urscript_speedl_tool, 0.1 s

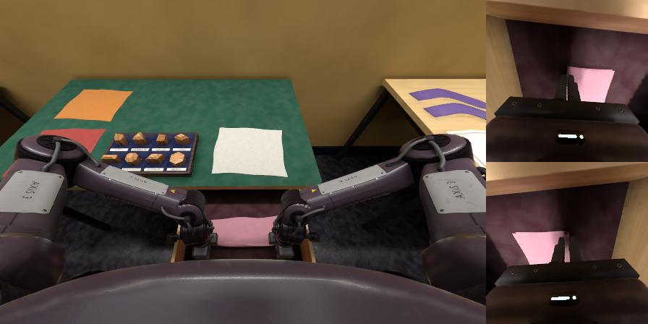R 130 697 121, 0 100 0, 1 0 -100, 8. L -129 698 119, 0 100 0, 0 0 100, 2. Base. Head 0 54. Camera 1389, 0 82 58, 100 0 0

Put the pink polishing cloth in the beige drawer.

speedl(in_tool([0.000, 0.010, 0.006, 0.00, 0.00, 0.00]), a=5) # right
rq_move(245) # right
speedl(in_tool([0.000, -0.011, 0.012, 0.00, 0.00, 0.00]), a=5) # left
rq_move(254) # left
set_base([0.000, 0.000, 0.00])
set_head([0.00, 0.00])
